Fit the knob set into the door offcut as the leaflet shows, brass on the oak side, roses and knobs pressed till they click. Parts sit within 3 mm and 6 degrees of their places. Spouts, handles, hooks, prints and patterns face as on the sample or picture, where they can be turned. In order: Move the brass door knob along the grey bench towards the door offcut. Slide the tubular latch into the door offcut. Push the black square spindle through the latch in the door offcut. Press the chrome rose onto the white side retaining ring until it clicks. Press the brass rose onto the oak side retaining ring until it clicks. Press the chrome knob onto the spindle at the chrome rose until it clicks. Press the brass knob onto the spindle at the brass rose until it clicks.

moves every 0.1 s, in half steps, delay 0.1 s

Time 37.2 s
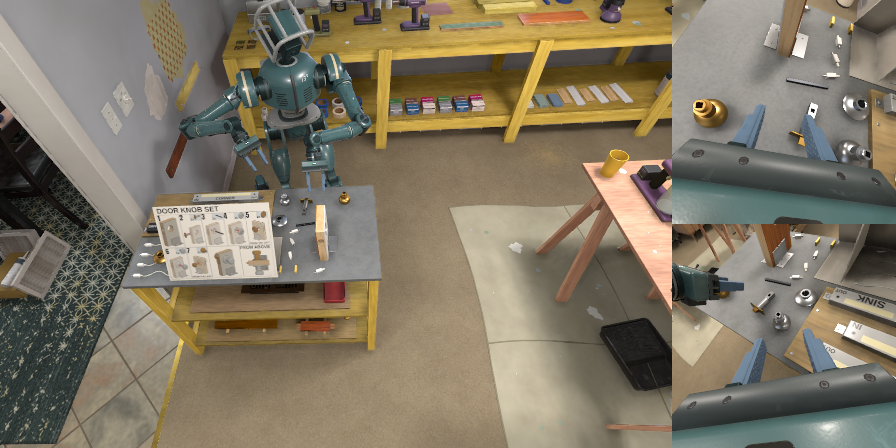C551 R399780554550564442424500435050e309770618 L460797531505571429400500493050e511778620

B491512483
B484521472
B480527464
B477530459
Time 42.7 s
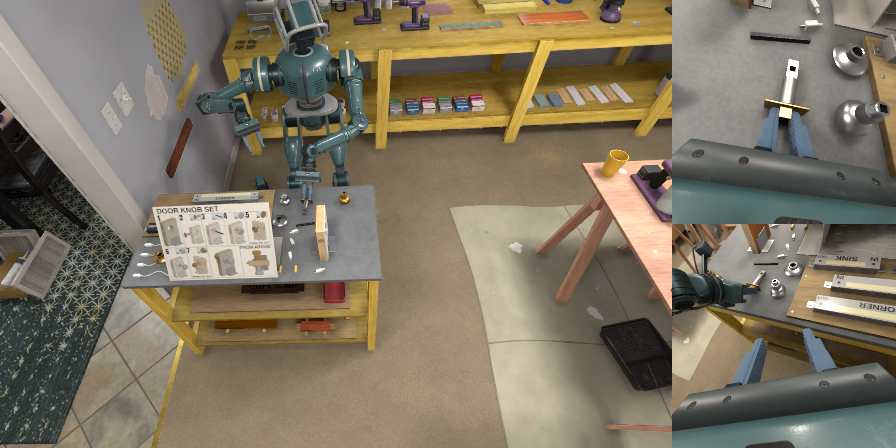C551 R391780584536564432412500453050e317770666 L447816536491571430401500513015e508784626

L501500498
hold
hold
L500474504e513478491
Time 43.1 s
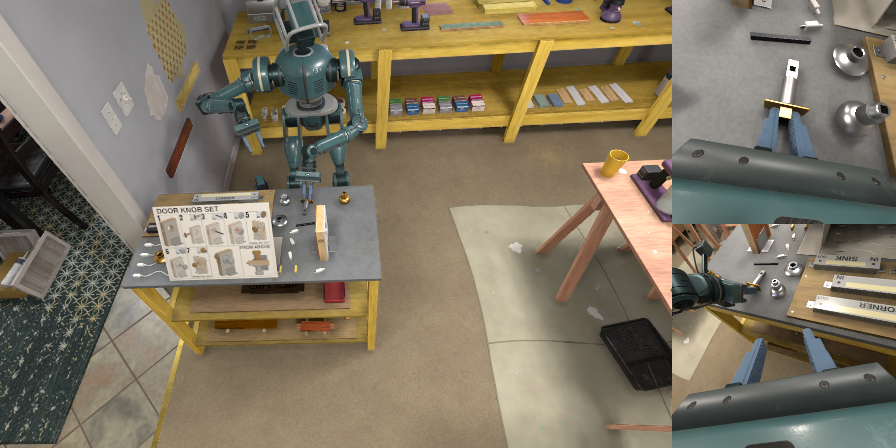C551 R391780584536564432412500453050e317770666 L447816536491571430401500513015e507784626

L504448512499500502500e529458483
L524442522499500509500e557464491
L545456533501498517500e579490509
L570470543503498525500
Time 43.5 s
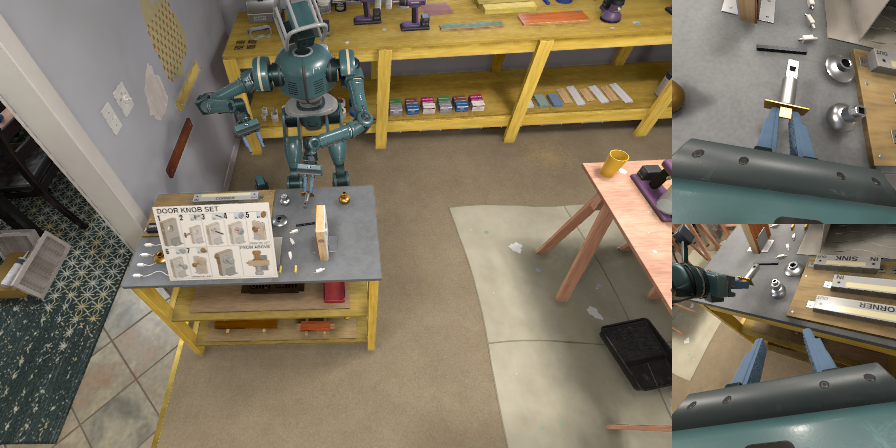C551 R391780584536564432412500453050e317770666 L451806540488570430401496512015e514778624

L585480553501498532500
L592484557502496534500
L592486557502496534500
L591486555501498536500
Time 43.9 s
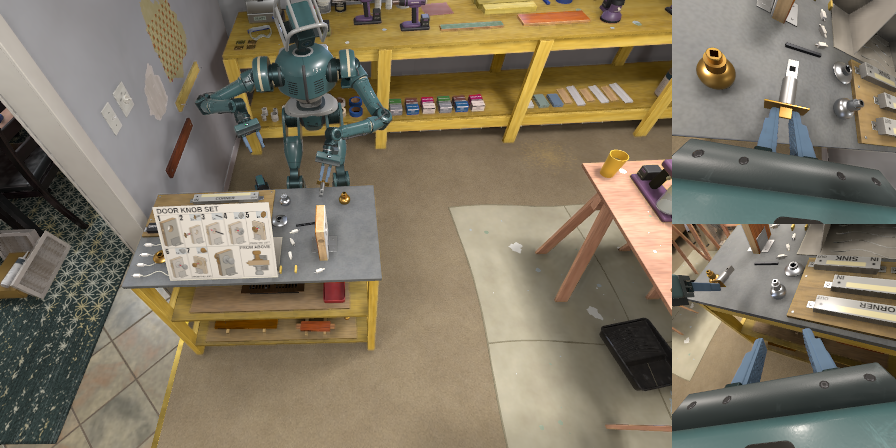C551 R391780584536564432412500453050e317770666 L471802553472566431405469509015e543783638

L593484556501498536500
L594484557502496534500
L593484556502496534500
L593484556501496536500
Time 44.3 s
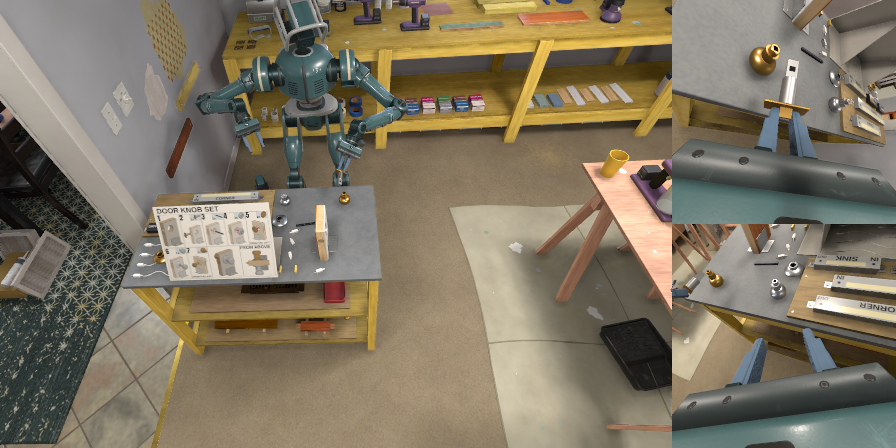C551 R391780584536564432412500453050e317770666 L491799565457558431416445507015e563782659

L594484554499496535500
L588484552501498532500
L582484549503498530500
L572486540500496526500e529446575
